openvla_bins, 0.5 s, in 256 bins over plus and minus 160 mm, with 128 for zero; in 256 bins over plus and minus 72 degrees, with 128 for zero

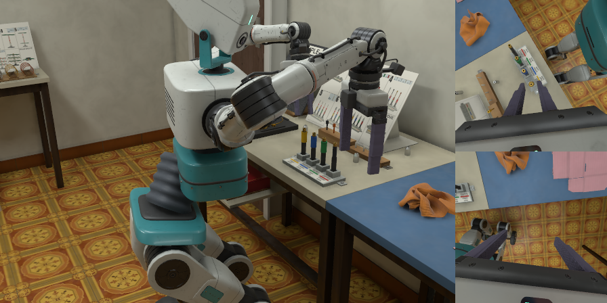R 299 11 1188, 2 92 39, 25 37 -90, 128. L 249 -131 1698, 7 100 6, -99 8 -11, 33. Base. Camera 718, -2 -92 -39

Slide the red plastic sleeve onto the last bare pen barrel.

128 128 128 128 128 128 255 110 91 203 121 97 113 72 128 128 128
